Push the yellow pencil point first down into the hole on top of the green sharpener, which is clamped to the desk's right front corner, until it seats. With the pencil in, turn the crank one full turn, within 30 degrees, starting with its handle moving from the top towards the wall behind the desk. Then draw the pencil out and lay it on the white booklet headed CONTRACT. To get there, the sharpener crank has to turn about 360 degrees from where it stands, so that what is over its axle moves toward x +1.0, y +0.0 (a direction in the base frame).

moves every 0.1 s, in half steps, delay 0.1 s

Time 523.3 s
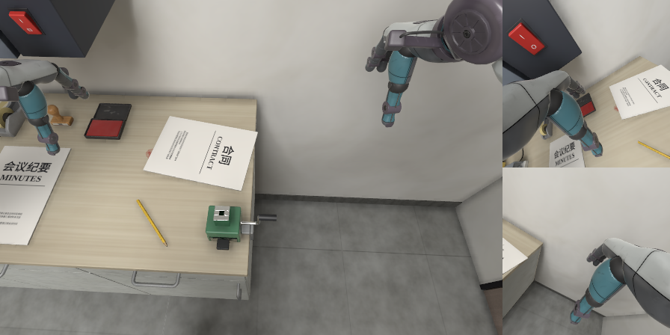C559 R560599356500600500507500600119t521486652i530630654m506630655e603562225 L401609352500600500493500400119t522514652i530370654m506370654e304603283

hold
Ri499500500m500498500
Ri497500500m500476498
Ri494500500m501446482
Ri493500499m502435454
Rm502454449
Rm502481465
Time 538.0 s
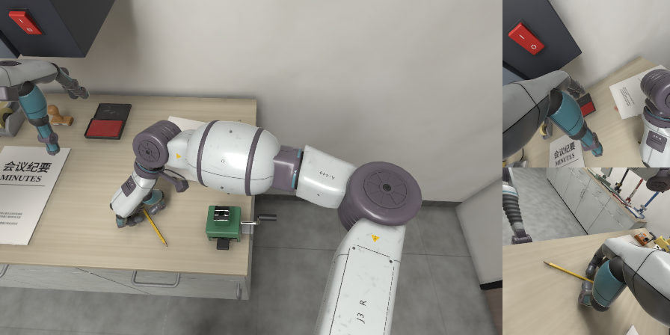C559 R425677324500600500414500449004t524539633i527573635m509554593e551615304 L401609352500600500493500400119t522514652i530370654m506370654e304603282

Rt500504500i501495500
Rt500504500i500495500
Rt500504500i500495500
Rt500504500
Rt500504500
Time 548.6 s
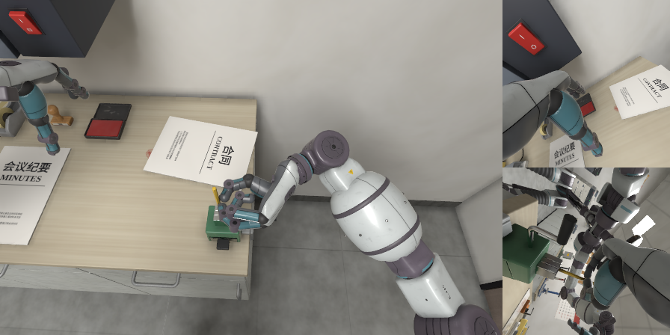C559 R478633313400504508492488401000t524545633i528566636m509556579e595661251 L401609352500600500493500400119t522514652i530370654m506370654e304603282

R500506500i500494497
R500506500
R500506500
R500500500
hold
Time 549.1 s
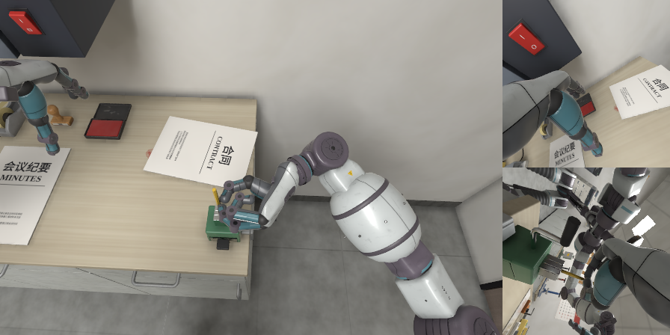C559 R478633313400504508492488401000t524545633i527567637m509556579e595662251 L401609352500600500493500400119t522514652i530370654m506370654e304603282

hold
hold
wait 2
Rt502505498i501495497
Rt501502499i501498499
Rt500499500i500501500
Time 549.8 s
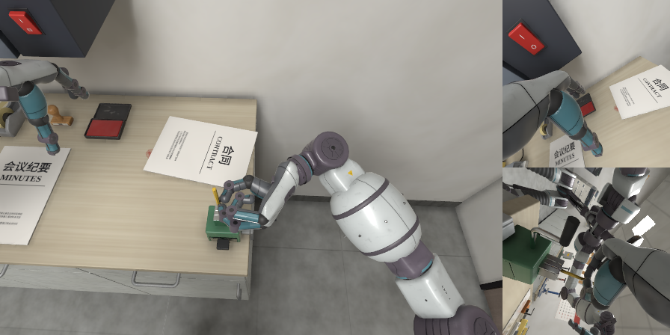C559 R478633313400504508492488401000t525545633i527567637m509556579e595662251 L401609352500600500493500400119t522514652i530370654m506370654e304603282

hold
Ri499502500
Rt499497500i499505500m500499504
Rt500494500i499508499m500500507
Rt500494500i499508499m500500507
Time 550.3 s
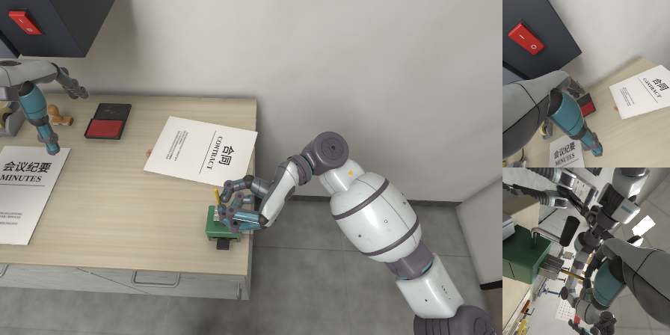C559 R478633313400504508492488401000t524543633i527571636m509555581e595662251 L401609352500600500493500400119t522514652i530370654m506370654e304603282

Rm500500507
Rt500499501m500499506
Rm500499505
R511500500t500497500i500504500
R525498498t500493501i499507500m500500502
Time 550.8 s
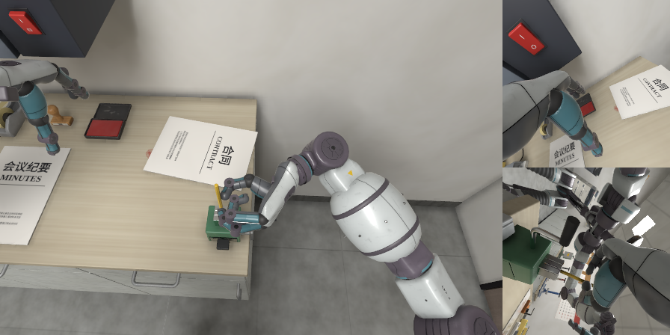C559 R479633313400504507492488401007t524538634i526577636m509554592e595661250 L401609352500600500493500400119t522514652i530370654m506370654e304603282

R544498496503500501500t500490501i499510500
R559498496504502500500t500490501i499510500
R575504498507508501500t499490503i498510503
R588512502510512502500t497489509i497510509
R589528510512514503500t496490513i497510513
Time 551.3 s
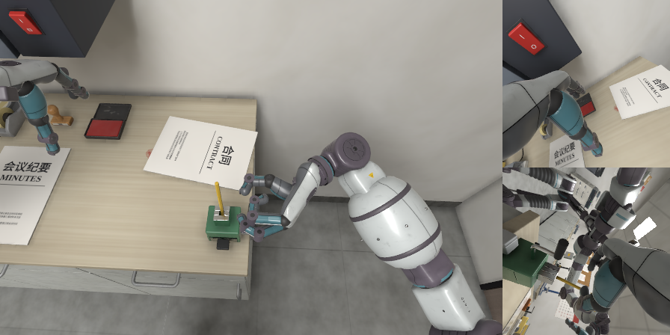C559 R494634313401503512488492401029t523524636i524593638m509554593e602657239 L401609353500600500493500400119t522514652i530370654m506370654e304603282

R580544518514514503500t499491514i498510515
R555566518510510502500t501491509i499508509
R533580510504506500500t503492505i500506504e507508471
R514576507502502499500i500505500e500512485
R507558510t501496500e494516501
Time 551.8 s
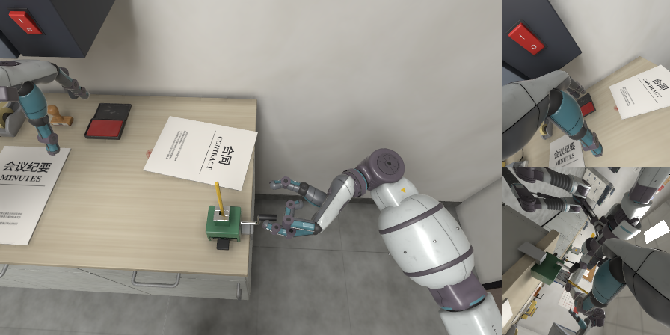C559 R509649316402500521479500402052t523508653i521608655m509554593e606658229 L401609353500600500493500400119t522514652i530370654m506370654e304603282

R501530523t499497500i500502500e486516519
R501508539t498498500
R501496548
R501498549
R501506549
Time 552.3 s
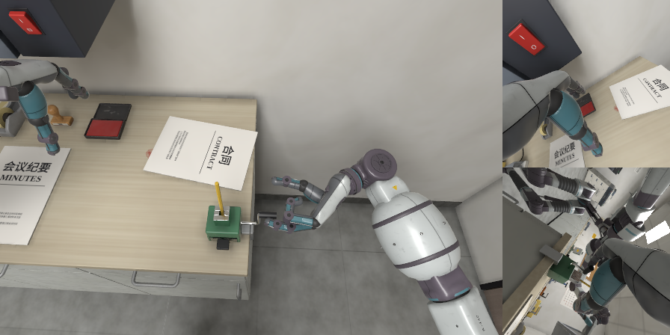C559 R510654326402500520480500402058t522505653i521612654m509554593e601662238 L401609352500600500493500400119t522514652i530370654m506370654e304603282

R501516549
R502530545
R503540538i501498500
R502548525500502500500
R500550515
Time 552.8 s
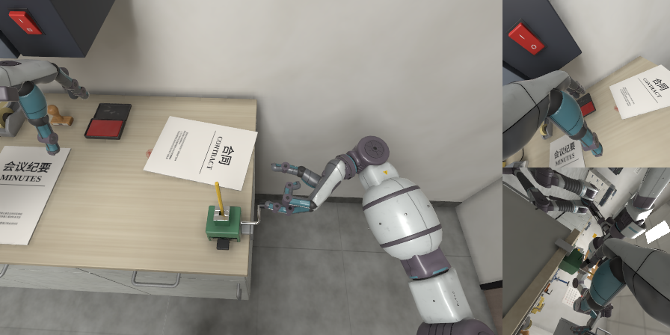C559 R511661336402500520480500402057t522505653i521611654m509554593e595667246 L401609353500600500493500400119t522514652i530370654m506370654e304603282

R500554500
R499554487
R498548475
R499540466
R496530456i500501501
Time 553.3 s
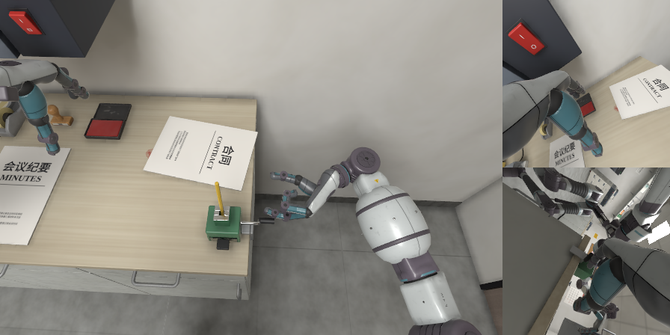C559 R511675332402500521479500402056t521505653i522609654m509554593e595671241 L401609353500600500493500400119t522514652i530370654m506370654e304603282

R498520449e525490457
R497506447i499502500
R497492447
R496480450
R498470455
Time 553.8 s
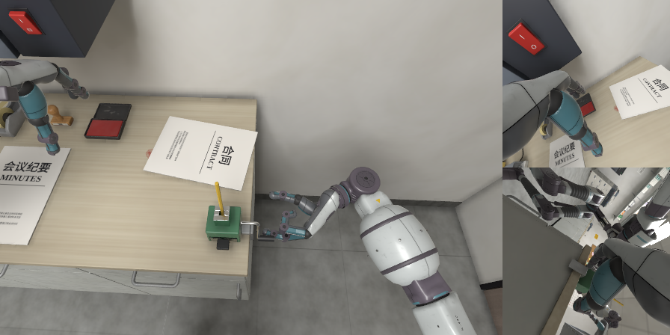C559 R510676320402500521479500402057t521505653i521610655m509554593e601667230 L401609353500600500493500400119t522514652i530370654m506370654e304603282

R500460465
R500452474
R499446487i500501499
R500446500
R502448514
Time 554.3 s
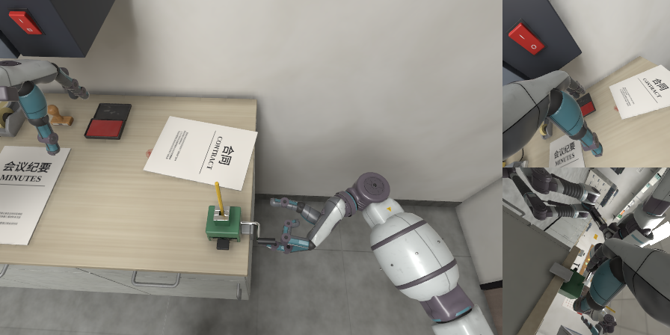C559 R509665314402500521479500402057t521505653i521611654m509554593e605661226 L401609352500600500493500400119t522514652i530370654m506370654e304603282

R502452525
R501464528
R500476526
R500488522
R500492515i500499501
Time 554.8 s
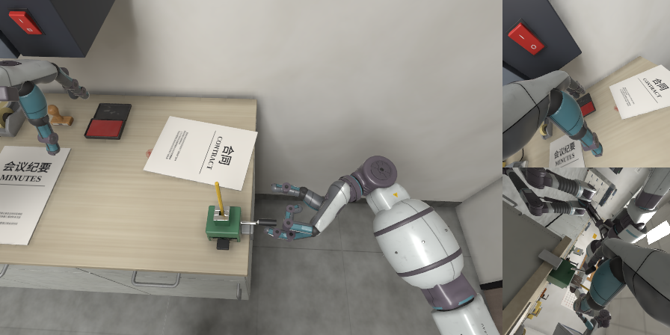C559 R510655319402500521479500402058t521505653i521612654m509554593e603661232 L401609352500600500493500400119t522514652i530370654m506370654e304603282

R501498508i500498501
hold
hold
Ri500498500
R499500498
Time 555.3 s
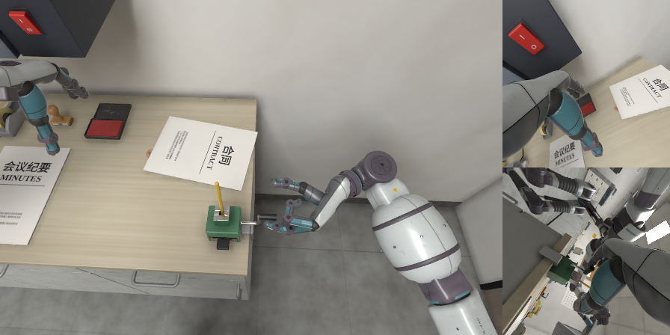C559 R510654321402500521479500402058t521505653i521611655m509554593e603662233 L401609352500600500493500400119t522514652i530370654m506370654e304603282

R499498492
R500492485
R500476485
R500460489498498501500i500501500
R496444495494496501500e504480514
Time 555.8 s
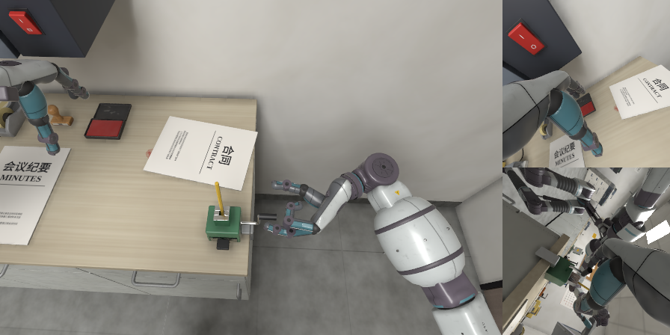C559 R510651318402500521479500402057t521505653i521610655m509554593e605659231 L401609352500600500493500400119t522514652i530370654m506370654e304603282

R490436498489492500500i500499500e498482527
R472438497487490501500t500504500i500495500
R453454492486490502500t500507500i500492497
R439472489486490502500t500509496i501490491
R432486488486490504500t501511488i502491486
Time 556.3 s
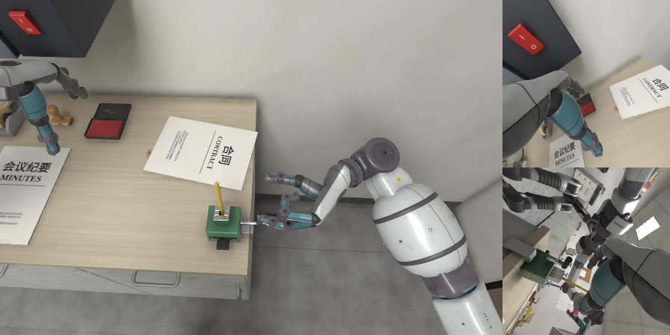C559 R502637316401502514486489402048t522510653i521603653m509554593e602658239 L401609352500600500493500400119t522514652i530370654m506370654e304603282

R427494492488490503500t502510483i503491484
R429500496490492502500t502507486i502492490
R439500500494496501500t501507491i501491495
R450500500t500508496i501490499
R461500499t500510498i501495500
